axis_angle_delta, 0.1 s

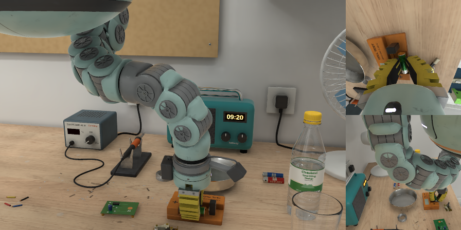R 92 -233 32, 21 0 -98, -98 1 -21, 11. Camera -524 -324 393, 94 20 -27, 21 -98 0

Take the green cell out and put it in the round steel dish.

position: 0.0 0.0 0.3; rotation: -0.85 0.06 0.52 0.1; gripper: 0.9
